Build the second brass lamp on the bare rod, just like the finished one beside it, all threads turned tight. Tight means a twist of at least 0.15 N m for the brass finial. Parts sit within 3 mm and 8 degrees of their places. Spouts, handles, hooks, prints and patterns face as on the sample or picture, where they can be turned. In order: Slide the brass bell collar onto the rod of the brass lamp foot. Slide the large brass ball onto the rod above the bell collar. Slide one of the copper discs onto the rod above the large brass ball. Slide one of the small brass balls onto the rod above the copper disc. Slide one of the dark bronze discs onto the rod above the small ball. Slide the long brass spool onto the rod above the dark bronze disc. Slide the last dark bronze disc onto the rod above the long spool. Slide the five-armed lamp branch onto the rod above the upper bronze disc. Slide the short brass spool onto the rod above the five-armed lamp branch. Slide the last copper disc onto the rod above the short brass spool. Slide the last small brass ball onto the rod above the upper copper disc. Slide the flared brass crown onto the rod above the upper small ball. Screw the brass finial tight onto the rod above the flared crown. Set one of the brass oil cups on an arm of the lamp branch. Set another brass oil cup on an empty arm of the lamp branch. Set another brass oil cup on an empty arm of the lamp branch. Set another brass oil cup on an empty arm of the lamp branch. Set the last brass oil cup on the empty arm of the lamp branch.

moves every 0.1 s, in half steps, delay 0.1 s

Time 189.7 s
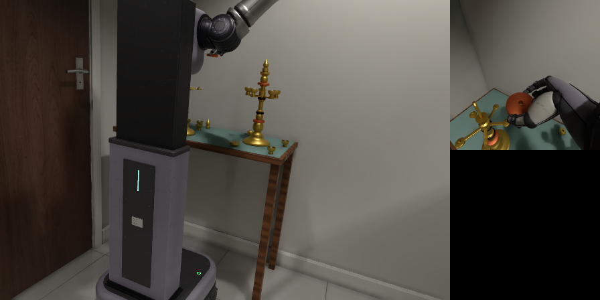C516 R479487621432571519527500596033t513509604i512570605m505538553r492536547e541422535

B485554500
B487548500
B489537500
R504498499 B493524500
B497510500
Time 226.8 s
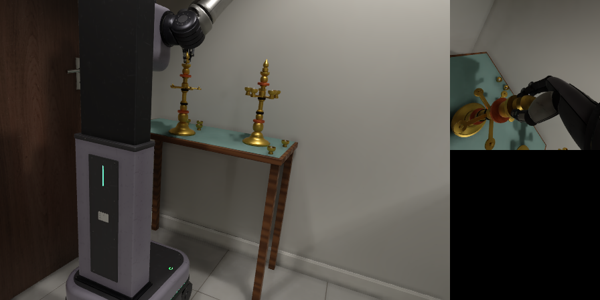C516 R452497626500600500522500598021t512519604i520552605m505553605r492537547e501422560

R502498499499612498500
R502498499500628497500
R502498499500636497500
R500498497502640499500
R501498494502640499500
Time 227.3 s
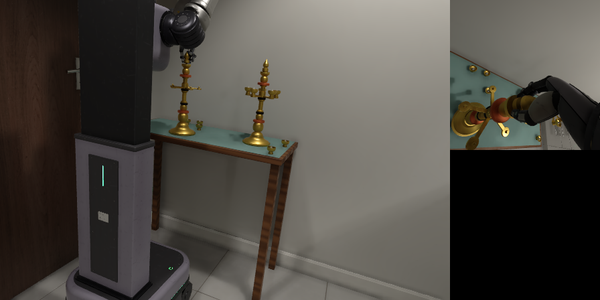C516 R452497626500600500582500558021t511519604i520552605m505553605r492537547e484417568

R499498496502640499500
R498498494500640500500t503515496
R498498494500640500500
R497498495500640500500
R497498495499640498500
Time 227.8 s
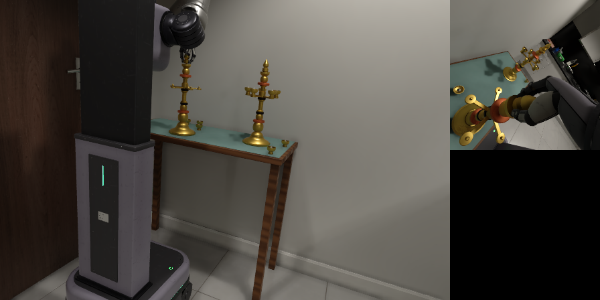C516 R453497625500600500594500465021t512519604i520552605m505554605r492537547e471422579

R495498496499640498500
R495498496500640500500e544540525
R493500497500640500500e583548520
R493500497500642500500e613558511
R493500497500642500500e630562497
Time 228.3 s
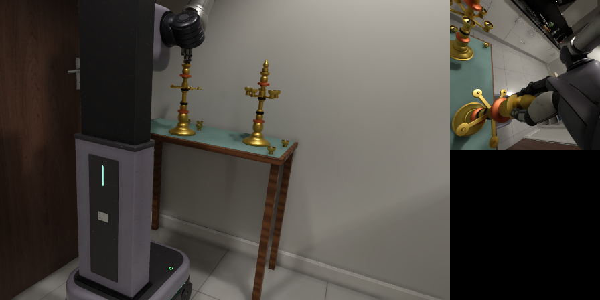C516 R452497624500600501524501403021t513520604i520553605m505554605r492537547e475430585

R493500497500642500500i498491497m500492497e636562478
R493498500500642500500e636564464
R493498500498642501500e633568449
R494498502498642501500e622562437
R495498503500642503500
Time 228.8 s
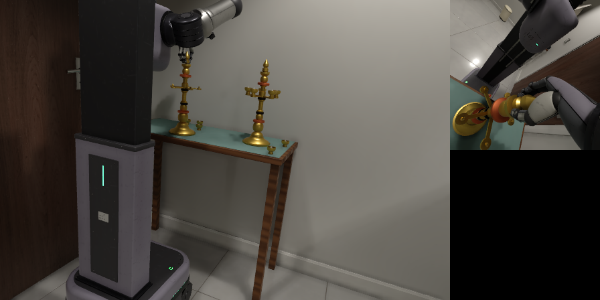C516 R452497624501600501433501426021t513519604i519552605m505553605r492537547e501442581

R495498503501642502500i499492498e577500412
R495498503501642502500
R496498505501638502500t501515497
R496498505501610502500i499492497
R497500502500578503500t501511498i499494498m500495498
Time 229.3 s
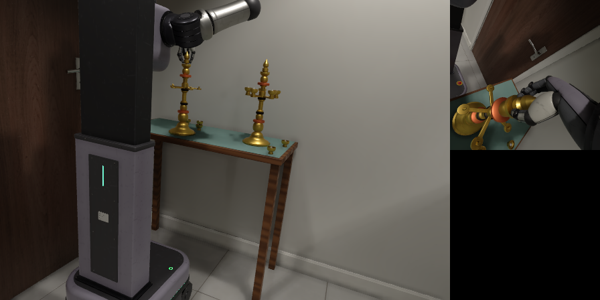C516 R451497625501600500401501514021t513519604i520552605m505553605r492537547e516442565

R497500502500538503500t500504499i499498499m500498499
R498500501500506503500t501500499i500501500m500501500
R498500501500474500500t501498500i500503500m500502500
R498500501500446500500t501498500i500504500m500503500
R499500498499414498500t500497500i500504500m500504500
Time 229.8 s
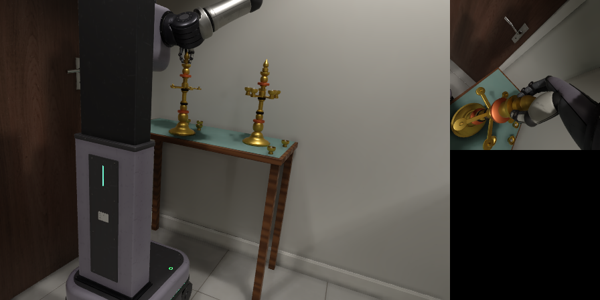C516 R451497625500600500409500541025t513517604i520553605m506555605r492537547e516438560

R499500498500388500500
R499500498500370500500t499500500i500506500m500503500r500499502
R498498497498362501500t500502500m500503500r500499504
R498498497498358501500t500503500i500503500r500499504
R498498497498356501500r500499505
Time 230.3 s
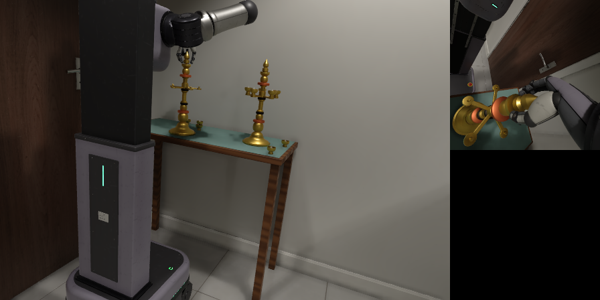C516 R452497625501600500405501469032t512515604i520560605m506560605r492536548e512447573

R499498498498356501500r500499504
R499498498498356501500r500499504
R499498498498358501500
R499498498500358500500e421472533
R497498500499358498500e417440514
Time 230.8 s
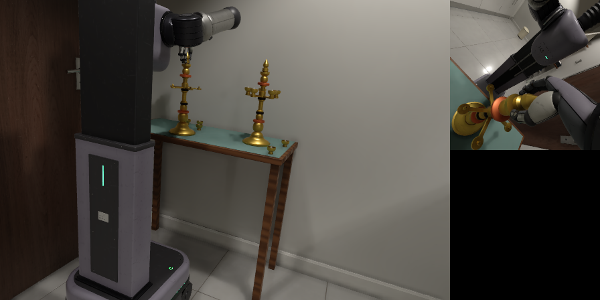C516 R452497625500600501474501404031t513517604i520561605m506561605r492534555e497451588

R498496501499358498500e416412495
R497496500499358498500e418400477
R500496500499358498500e423392459
R502498499499358498500e444406451
R503498498499356498500
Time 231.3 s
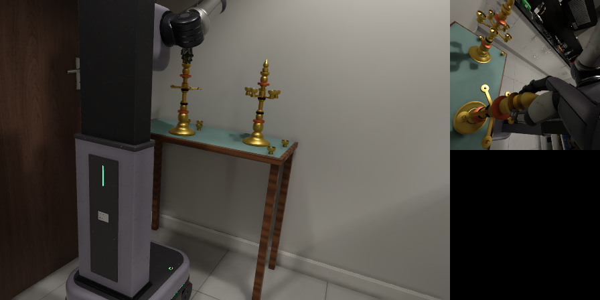C516 R451497625500600501565501424031t513517604i520561605m506561605r492534555e481436587

R502498499497356500500
R500498500497356500500
R498498501499358498500
R497498500499358498500t500503500i500496500m500497500
R496498498500358500500t500504500i500495500m500496500
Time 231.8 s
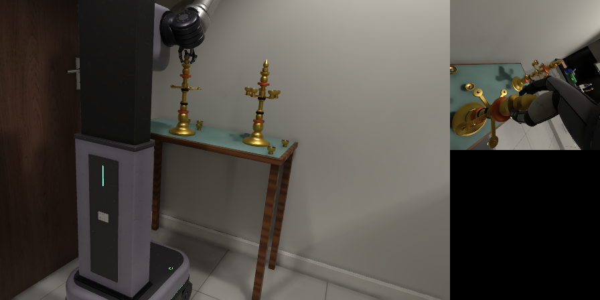C516 R452497625500600500599500513031t513517604i520561605m506561605r492534555e483425578

R496498498500362500500t500504500i500495500
R498498497502388499500t500498500i500495500m500496500
R499498498502422499500t499500500i500499500m499500500
R497498500502456499500t500506499i499497499m500498499
Rt500512498i499495499m500497499r500500497
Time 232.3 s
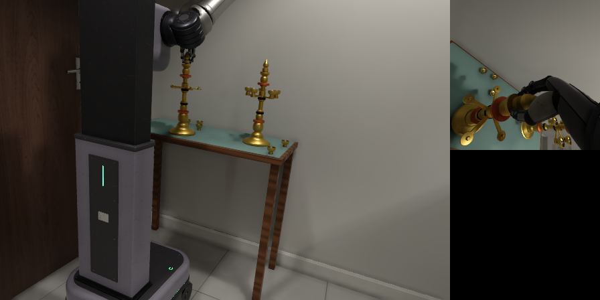C516 R452497625500600500555500583025t513519604i520556606m505557605r492534555e500426568

R497500500500492500500t500507499i500497499m500498500
R497500500t500507499i500496499m500497500
Rt500508499i499495499m500496499r500500498
Rt500510498i499494499r500500498
Rr500500498
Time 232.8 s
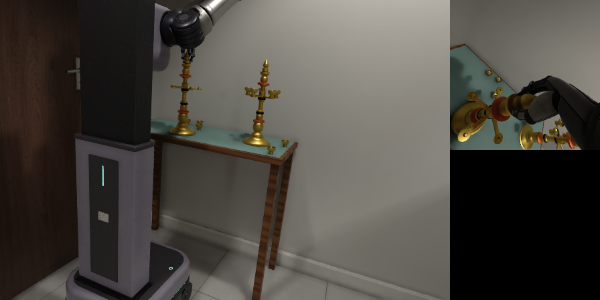C516 R452497625500600500547500588022t513521605i520555606m505556605r492534551e502427567

R497500500500506500500t500511497i499493498m500494498r500500498
R497500500500516500500r500500498
R498500501500534500500
R497500500499554498500
R499500498499582498500t502511497r500501499
R499500498500608500500
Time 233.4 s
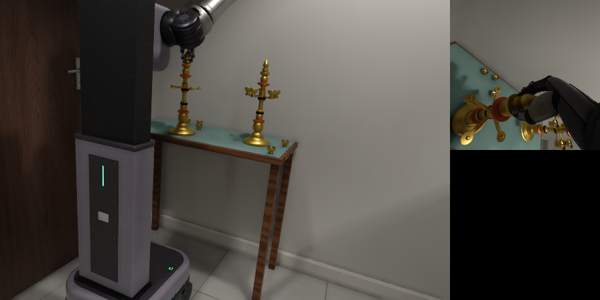C516 R452497625500600500560500580022t512521604i520554605m506556605r492534549e498426569

R499500498500624500500
R497500500502628499500
R496498498500606497500t502512497r500501499
R496498498500580497500t502514497i499493498m499493498
R496498498500560500500t502515496i499492498
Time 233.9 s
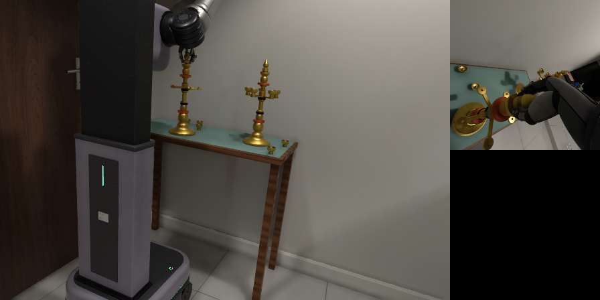C516 R452497625500600500599500514021t512521604i520555605m506556605r492535548e483425578

R496500498500550500500t502516496m499492497
R496500498500546500500t502511498i499494499m500494498
R496500498500550500500t502512497i499493498m500493497
R498500497500572500500t502513496i499491497m500492497
R497500500500600500500t501515496m500491497
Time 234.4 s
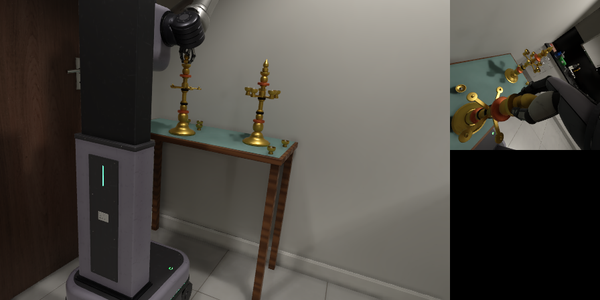C516 R452497625500600500597500476021t513522604i520555606m505556605r492536547e478427582

R497500500500620500500m500492497
R496500498500630500500
R496500498500634500500
R494500499500636500500
R496500501500636500500e546522502
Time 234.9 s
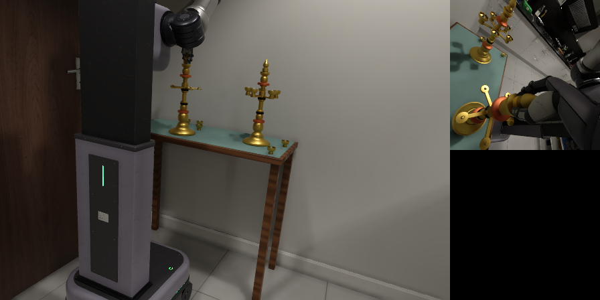C516 R452497625500600500552500415021t513522604i521555605m505556605r492536547e477432586

R496500501500636500500e578536497
R496500501500636500500e606550487
R496500501498636501500e624560474
R496500501498638501500e629566461
R496500501498638501500e627570448
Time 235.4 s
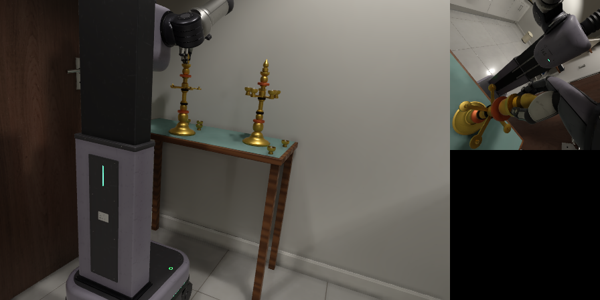C516 R452497625500600501462501407021t513522604i521555605m506556605r492536547e492439585

R496500501500638500500e614552433
R497500502500638500500
R497500502501638502500
R497500502501638502500
R497500502501636502500
